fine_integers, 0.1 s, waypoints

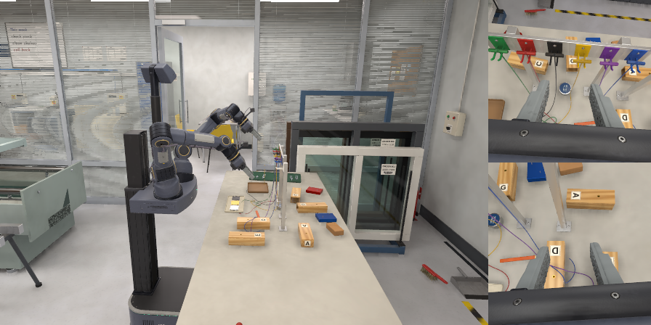R 525 -236 1126, 65 9 -75, 15 -99 0, 49. L 558 92 1256, 72 1 -70, 2 -100 1, 49. Base. Camera 585 -1816 1637, -6 96 -27, 100 6 1
52516,-23635,112577,-28889,-2127,-10859,4875,55769,9172,125596,-28914,-274,-12251,4874,0,0,0

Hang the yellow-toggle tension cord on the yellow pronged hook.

done
